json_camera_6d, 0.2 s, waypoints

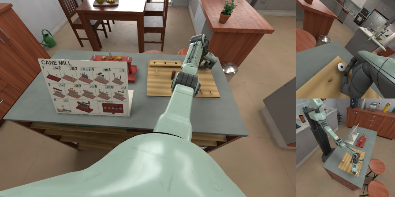R 402 -223 897, 0 56 83, 99 -13 8, 4, tips 22 39 129, 24 70 130, 8 53 78, -14 50 70. Base. Head 11 56. Camera 633, 0 -56 -83
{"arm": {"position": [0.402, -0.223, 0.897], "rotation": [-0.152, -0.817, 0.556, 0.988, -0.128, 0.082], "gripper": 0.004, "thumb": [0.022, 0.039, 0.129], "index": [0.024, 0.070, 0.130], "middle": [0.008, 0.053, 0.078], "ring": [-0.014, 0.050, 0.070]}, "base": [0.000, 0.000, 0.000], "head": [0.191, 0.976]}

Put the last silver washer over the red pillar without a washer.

{"arm": {"position": [0.403, -0.228, 0.889], "rotation": [-0.152, -0.818, 0.556, 0.988, -0.128, 0.081], "gripper": 0.000, "thumb": [0.022, 0.042, 0.127], "index": [0.024, 0.068, 0.129], "middle": [0.008, 0.053, 0.079], "ring": [-0.014, 0.050, 0.072]}, "base": [0.000, 0.000, 0.000], "head": [0.190, 0.975]}
